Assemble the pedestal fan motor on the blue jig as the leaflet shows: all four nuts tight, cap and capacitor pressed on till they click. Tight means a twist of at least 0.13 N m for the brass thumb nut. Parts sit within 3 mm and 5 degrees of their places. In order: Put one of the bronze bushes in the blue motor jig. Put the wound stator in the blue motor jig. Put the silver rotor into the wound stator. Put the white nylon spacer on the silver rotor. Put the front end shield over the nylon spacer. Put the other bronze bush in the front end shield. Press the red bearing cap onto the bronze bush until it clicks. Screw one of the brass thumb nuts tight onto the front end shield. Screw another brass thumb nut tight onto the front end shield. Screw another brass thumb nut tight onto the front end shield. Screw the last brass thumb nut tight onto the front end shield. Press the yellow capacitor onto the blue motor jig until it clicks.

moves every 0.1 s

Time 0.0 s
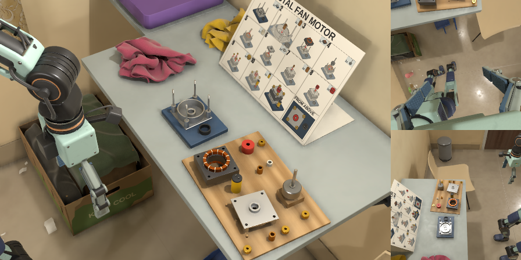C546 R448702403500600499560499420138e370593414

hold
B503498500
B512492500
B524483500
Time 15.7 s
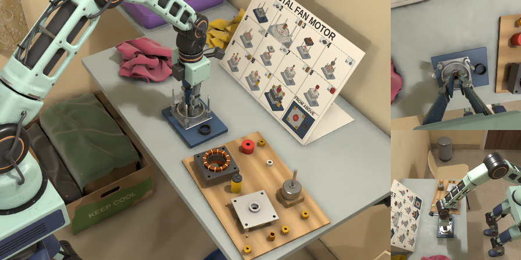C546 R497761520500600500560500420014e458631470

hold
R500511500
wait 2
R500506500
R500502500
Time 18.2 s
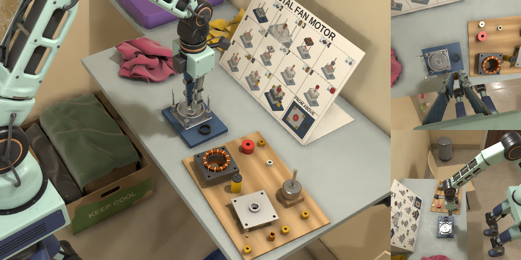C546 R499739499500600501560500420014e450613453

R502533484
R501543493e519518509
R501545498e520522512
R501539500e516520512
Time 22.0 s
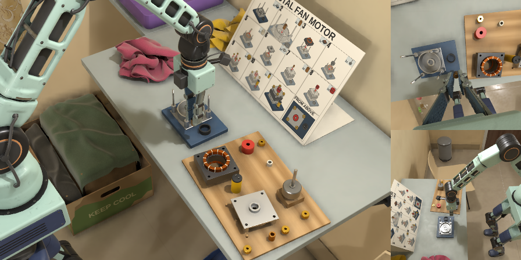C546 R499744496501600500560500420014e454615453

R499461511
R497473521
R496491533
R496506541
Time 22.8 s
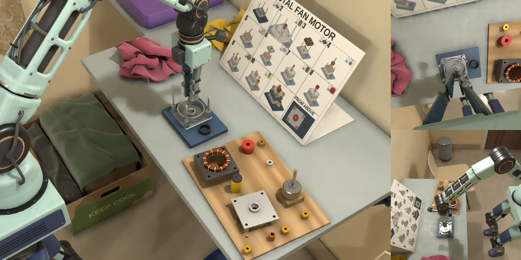C546 R497749519500600499560499420014e454624465

R500528502
R500517500
R500507500
R500502500
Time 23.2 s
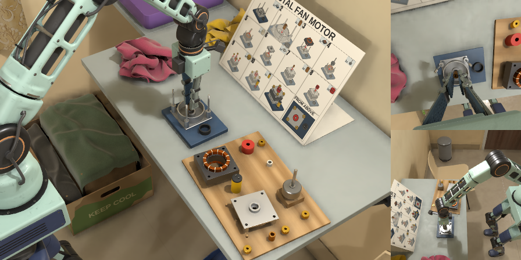C546 R497756520500600500560500420014e456628468

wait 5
R500503500
R500506500
R500508500
R500509500
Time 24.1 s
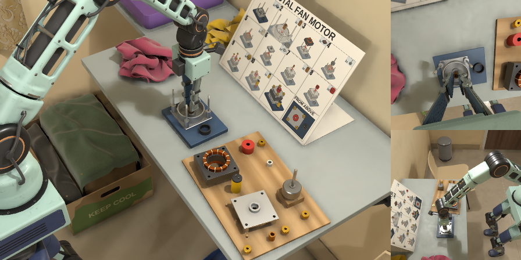C546 R497758520500600500560500420014e457629469

R500509500
R500507500
R501504500
hold
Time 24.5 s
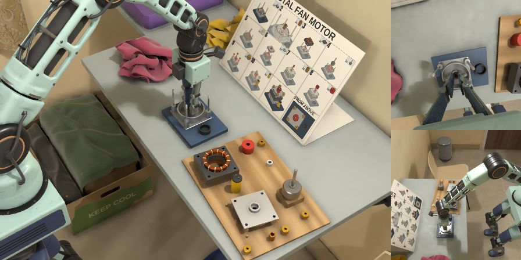C546 R497761520500600499560500420014e458631470

hold
R500500500500500500510
R500500500500500500508
hold
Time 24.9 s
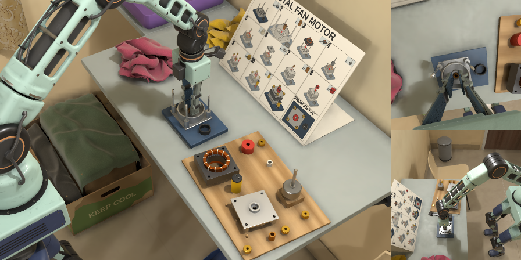C546 R497761520500600500560500420023e458631469

hold
hold
hold
R500493500
R500484499500501500500
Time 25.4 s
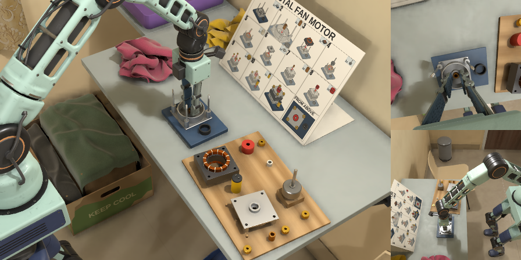C546 R497760520500600500560500420022e457630469

R501471496500504500500
R503461491500507500508
R507460479500509500500
R511466467500510500523
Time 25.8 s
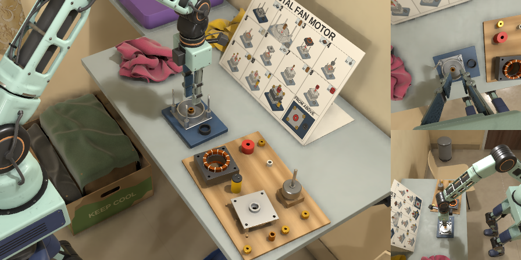C546 R499745515500600500552500415030e453621463

R514479457500510500500
R516493453500510501526
R517502450500510501500
R517506450500511500525
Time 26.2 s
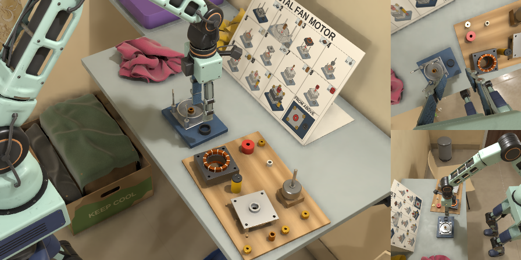C546 R506740495500600501538500408062e453614452

R517507449499511500500
R517508450499509500518
R514513459500506500500
R510518469500503500500
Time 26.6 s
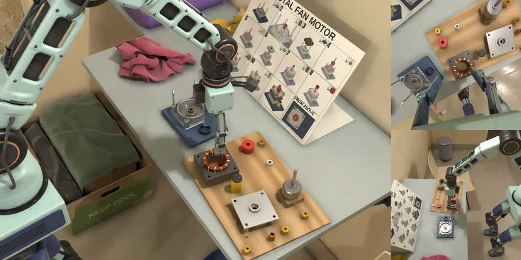C546 R513744475500600501525501403086e457613444

R505519482499501500500
R503516493
R501509499
hold
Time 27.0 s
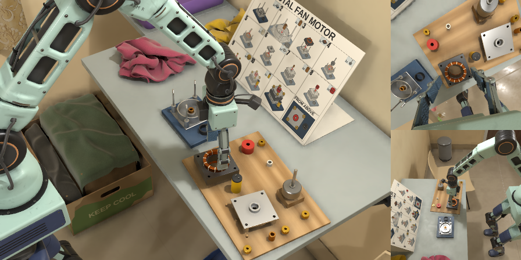C546 R514751470500600500525500403086e460616444

hold
hold
hold
R499503500
R499507500
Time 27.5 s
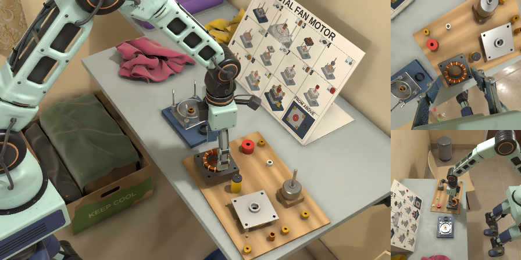C546 R514751470500600500525500403086e461616444

R500513500
R500516501
R500513501
R500508500500500500489
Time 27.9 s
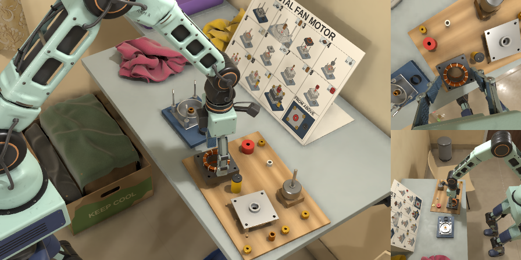C546 R514757470500600500525500403086e463619446

R500504500
R500502500
R500501500
R500500500500500500460
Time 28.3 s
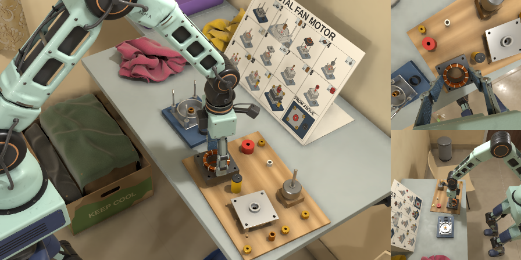C546 R514758470500600500525500403074e464620446

R500500500500500500460
R500500500500500500460
R500500499500500500490
R500500499500500500490
R500500499500500500490
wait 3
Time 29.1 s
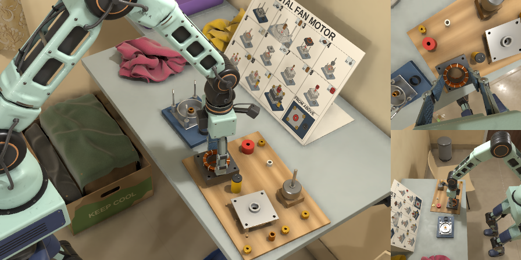C546 R514758470500600500525500403068e464620446

hold
R500493500
R500484501
R499467506500499499500
R496454513500497499500
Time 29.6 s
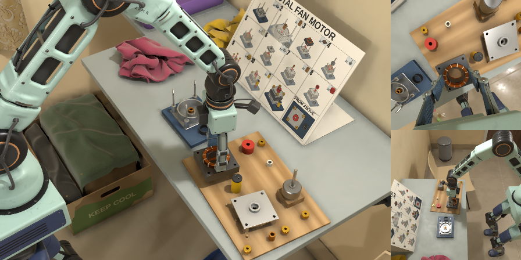C546 R514752471500600500525500403068e461617445

R492451525500496499500
R489457536500495500500
R485468545501495500500
R483477549501495500500
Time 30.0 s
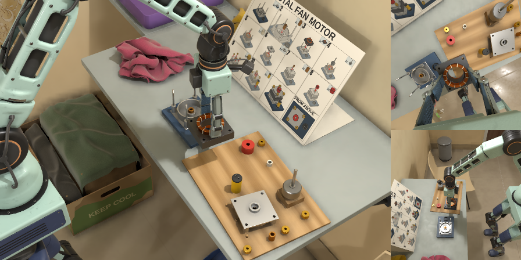C546 R509735485500600499532499405068e451611447

R482481551501495500500
R483482550500495500500
R483482550501495500500
R484484548501496500500
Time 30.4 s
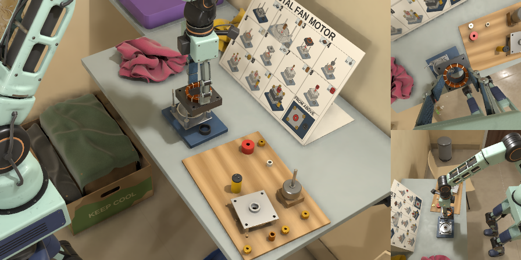C546 R501729507500600499539499408068e448612455

R487495539
R491508527501499499500
R495514513
R498512504
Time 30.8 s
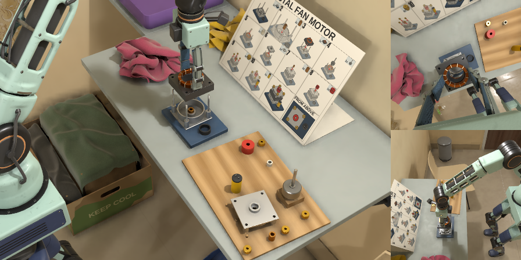C546 R497732520500600500541500409068e448617462

R500505499
hold
R500495499500500500500
hold
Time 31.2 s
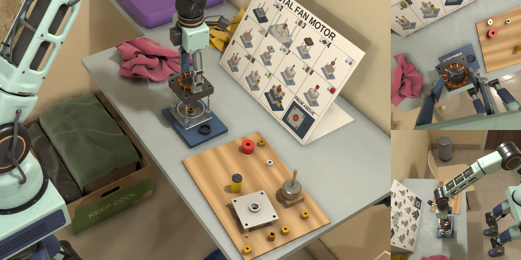C546 R497734520500600500541500409068e449618462

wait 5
R499496499
hold
hold
R499495500
hold
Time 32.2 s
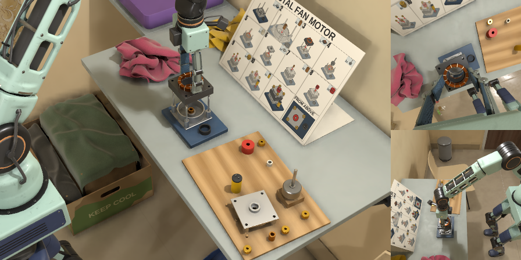C546 R497734520500600500541500409068e449618462

hold
R500498499
R500500499
R500502499
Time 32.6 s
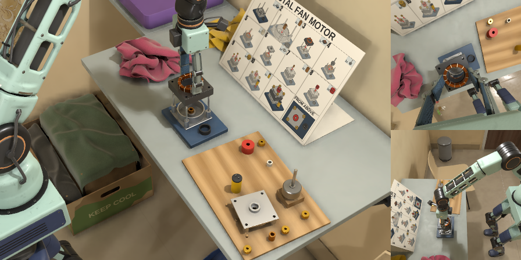C546 R497735520500600500541500409068e449618463

R500503500
R500503500
R499501500
R499498499
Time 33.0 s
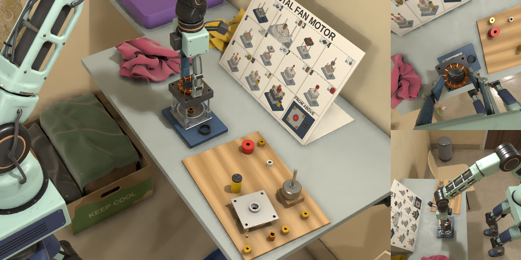C546 R497738520500600500541500409068e450619463

hold
hold
hold
R500498500
R500502500
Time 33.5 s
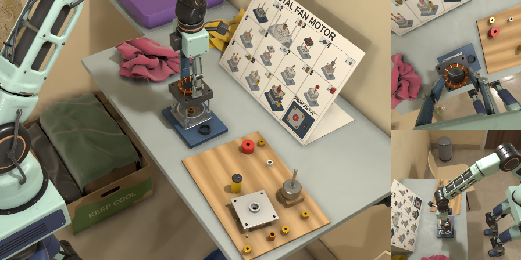C546 R497738520500600500541500409068e450619464

R500509500
R499514499
R499516499
R500514500
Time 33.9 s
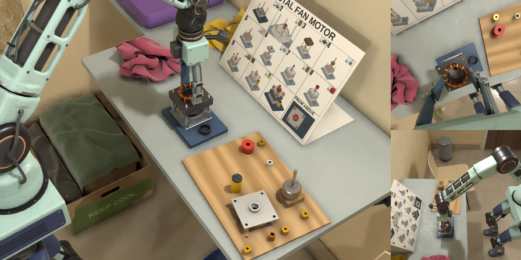C546 R497745520500600500541500409068e452622466

R500510500
R499507499
R499504499
R499502499
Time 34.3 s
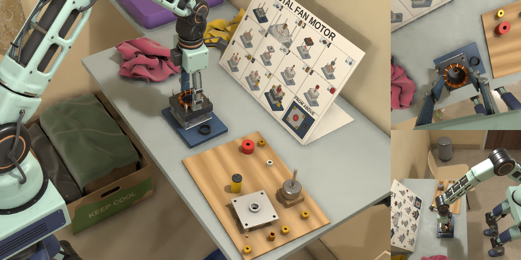C546 R497751520500600500541500409068e453625467

R500499500
hold
hold
R499500499500500500510
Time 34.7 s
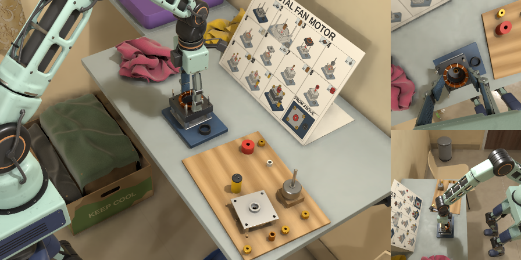C546 R497751520500600500541500409068e453625468

hold
R499501499
hold
hold
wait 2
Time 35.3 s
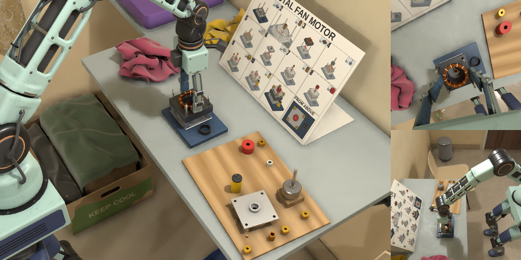C546 R497751519500600500541500409078e453625468

hold
hold
R500501500
hold
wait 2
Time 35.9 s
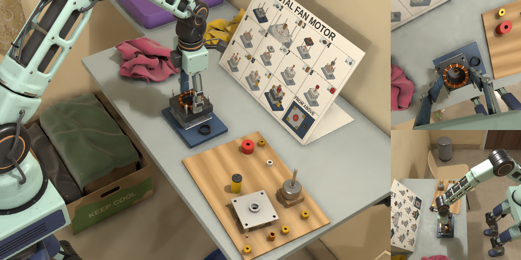C546 R497752519500600500541500409078e454625468

R500492500
R501484499
R506475494
R512470486500500500492
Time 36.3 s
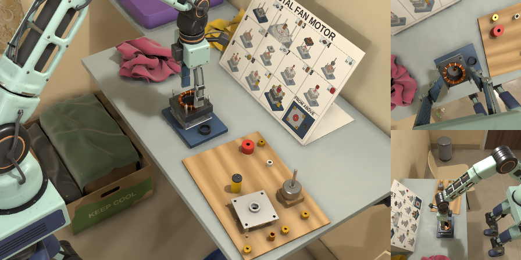C546 R498744518500600500541500409078e452622465

R523475475
R531485465500500500488e513493477
R535493460
R536494458500500500493
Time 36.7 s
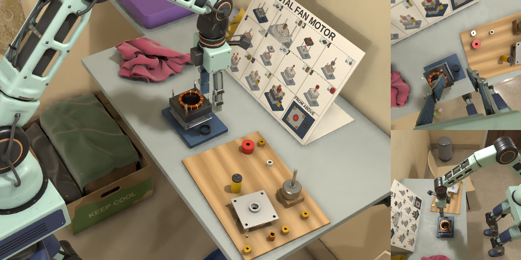C546 R512737502500600500541500409063e456618456

R535495459
R535495460500500500492
R536495459
R536494459499500500493
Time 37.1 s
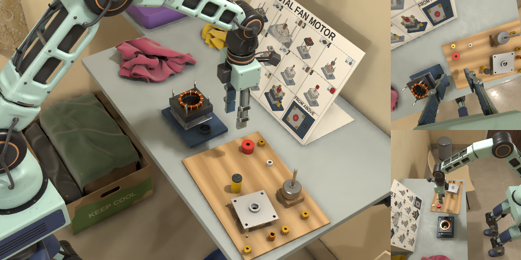C546 R528735485500600500541500409049e462619447

R536494460
R536495459500500500493
R536495458
R536495459500500499492
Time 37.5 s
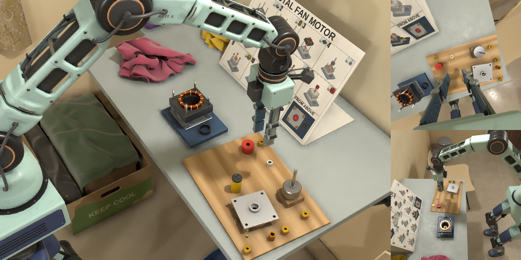C546 R544732467500600500541501409037e470623439

R535495460
R535495460500500499495
R530498466
R522502474
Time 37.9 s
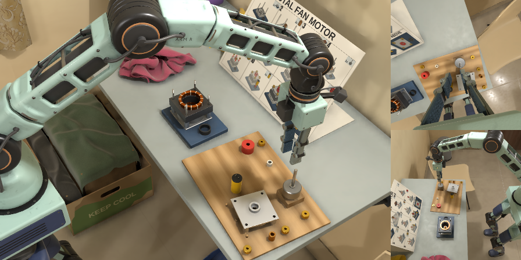C546 R558731451500600501541501409028e477629432

R513508486
R506511495
R502508499
R500502500
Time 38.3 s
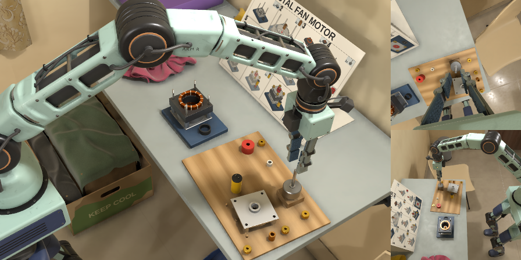C546 R560735449500600500541500409028e480633430

hold
R500500500
hold
hold
R500505501499500500500
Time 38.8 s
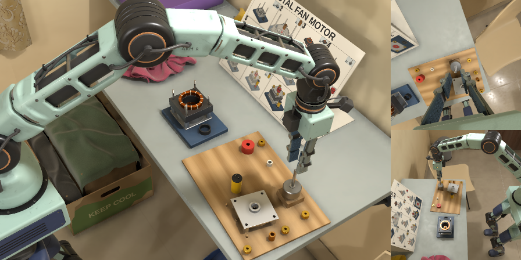C546 R560735449501600500541500409028e480632430

R501511501
R501519501
R500522500
R500519500
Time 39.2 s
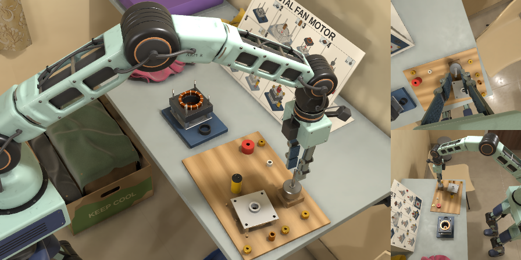C546 R560743449500600499541499409028e482636431

R500514500500500500486
R500508500
R500503500
hold
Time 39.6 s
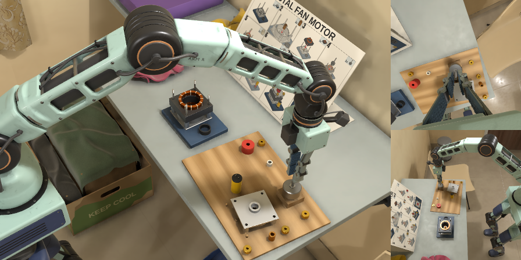C546 R561746449501600500541499409014e483638432

R500500500500500500486
hold
hold
hold
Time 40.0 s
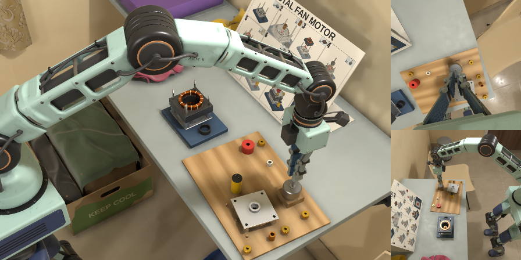C546 R561746449500600499541499409007e483638432

hold
hold
R500493500
R499484501
R494474507
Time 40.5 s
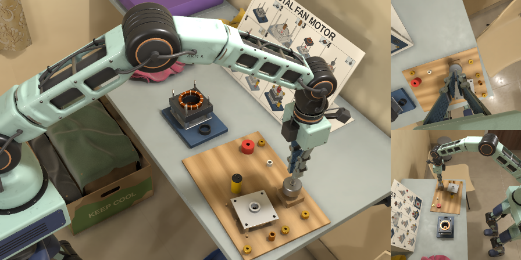C546 R560742449500600499541499409007e482636431

R488470515
R477477527
R468485535
R463490540
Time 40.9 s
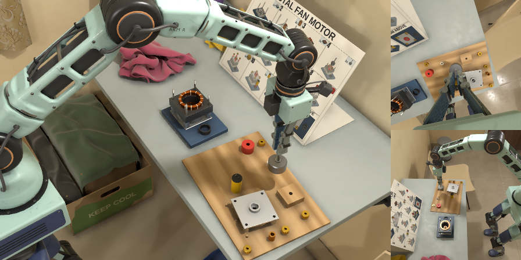C546 R549733462501600499541499409007e474627436

R463490542
R463491542
R463491542
R464490541
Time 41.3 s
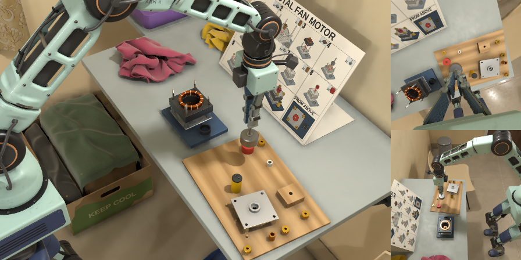C546 R532730480501600499541499409007e464619443

R464490541
R463491541
R463491541
R463491541
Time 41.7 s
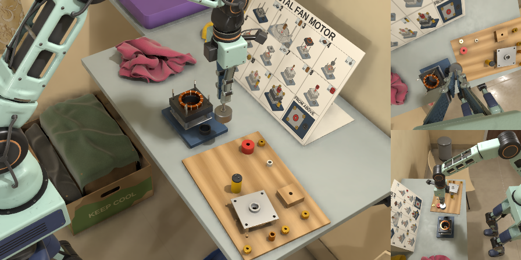C546 R516726498501600499541499409007e456615450

R464490541
R464491540
R465494539
R471504532
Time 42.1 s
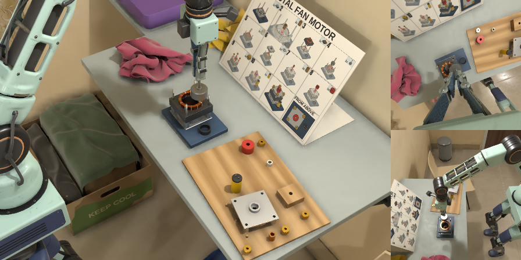C546 R501724515501600499541499409007e448613456

R479514523
R490518512
R496516505
R500508500
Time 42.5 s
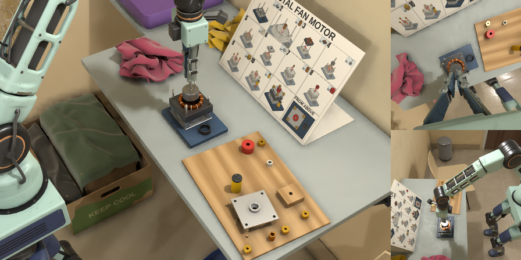C546 R496731520501600500541499409007e448616461

R500502499
hold
hold
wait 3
R500501501
